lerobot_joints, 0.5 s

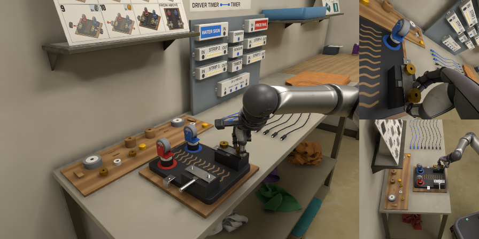R joints 139 95 51 140 -121 -111 104, 351 -334 76, 0 0 -100, 40 -92 0, 30, tips 12 18 104, 20 60 105, 5 61 105, -8 34 54. Torso joints 703. Base. Camera 247 249 426, 40 -82 -40, -91 -42 -5
{"j1.pos": 139.0, "j2.pos": 94.9, "j3.pos": 50.7, "j4.pos": 139.9, "j5.pos": -121.3, "j6.pos": -111.3, "j7.pos": 103.5, "grip.pos": 37, "thumb_x.pos": 11.9, "thumb_y.pos": 18.0, "thumb_z.pos": 104.3, "index_x.pos": 20.4, "index_y.pos": 60.2, "index_z.pos": 105.2, "middle_x.pos": 5.5, "middle_y.pos": 60.6, "middle_z.pos": 105.4, "ring_x.pos": -8.2, "ring_y.pos": 34.1, "ring_z.pos": 54.4, "t1.pos": 703.1, "forward.pos": 0.0, "left.pos": 0.0, "turn_left.pos": 0.0}

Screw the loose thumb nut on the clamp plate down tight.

{"j1.pos": 140.5, "j2.pos": 120.7, "j3.pos": 61.1, "j4.pos": 137.3, "j5.pos": -108.4, "j6.pos": -84.2, "j7.pos": 20.6, "grip.pos": 37, "thumb_x.pos": 12.1, "thumb_y.pos": 17.3, "thumb_z.pos": 104.4, "index_x.pos": 20.4, "index_y.pos": 59.8, "index_z.pos": 105.2, "middle_x.pos": 5.5, "middle_y.pos": 60.5, "middle_z.pos": 105.5, "ring_x.pos": -8.2, "ring_y.pos": 33.8, "ring_z.pos": 55.7, "t1.pos": 703.6, "forward.pos": -0.1, "left.pos": 0.0, "turn_left.pos": 0.0}
